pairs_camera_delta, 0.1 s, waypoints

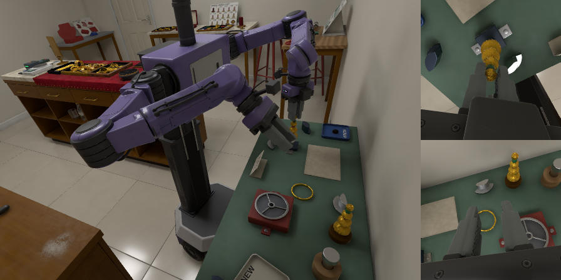R 197 4 574, 71 70 6, -49 56 -67, 28. L 302 -88 802, 12 80 58, -92 31 -24, 16. Base. Camera 578, -13 -80 -58

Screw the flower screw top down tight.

R: position x=+1 y=-1 z=+1 | L: position x=+0 y=+0 z=+1 rotation rx=+0.1 ry=-0.2 rz=-0.2 grip=+10 | base forward=+0 left=+0 turn_left=+0.0
